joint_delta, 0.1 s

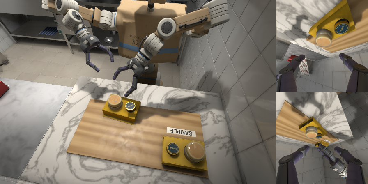R joints 144 61 -112 126 -44 22 37, 393 -178 214, 37 63 -68, -76 63 16, 70, tips 0 -44 146, 0 43 146. L joints 131 4 -114 90 -33 11 57, 479 -77 174, 40 -55 -74, 72 68 -12, 96, tips 0 57 146, 0 -56 147. Torso joints 443. Base. Camera 883 75 662, -61 -11 -78, -17 98 0

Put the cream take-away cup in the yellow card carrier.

R500500500499499501500501t500499500i500501500 L526511508500490530506501t500501500i500499500 B500500500
